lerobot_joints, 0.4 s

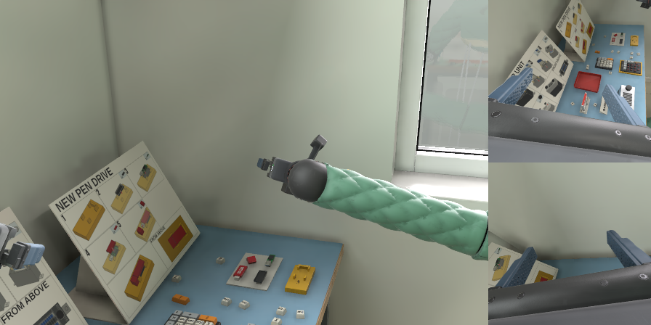R joints -22 22 22 121 -39 -70 -90, 474 -722 244, 32 -91 -26, -91 -22 -36, 110. L joints 33 24 -28 112 -107 73 -51, 748 6 440, 22 -84 -50, -93 -3 -35, 110. Torso joints 926. Camera 367 509 727, 15 -92 -35, -99 -15 -3
{"right_j1.pos": -22.2, "right_j2.pos": 22.1, "right_j3.pos": 22.3, "right_j4.pos": 121.0, "right_j5.pos": -39.0, "right_j6.pos": -69.8, "right_j7.pos": -90.3, "right_grip.pos": 100, "left_j1.pos": 33.1, "left_j2.pos": 24.1, "left_j3.pos": -27.8, "left_j4.pos": 112.4, "left_j5.pos": -107.2, "left_j6.pos": 72.8, "left_j7.pos": -51.3, "left_grip.pos": 100, "t1.pos": 926.4}

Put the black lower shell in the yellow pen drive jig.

{"right_j1.pos": -18.8, "right_j2.pos": 22.5, "right_j3.pos": 18.1, "right_j4.pos": 119.7, "right_j5.pos": -24.6, "right_j6.pos": -87.2, "right_j7.pos": -90.8, "right_grip.pos": 100, "left_j1.pos": 33.2, "left_j2.pos": 24.1, "left_j3.pos": -27.7, "left_j4.pos": 112.5, "left_j5.pos": -107.2, "left_j6.pos": 72.9, "left_j7.pos": -51.2, "left_grip.pos": 100, "t1.pos": 925.3}
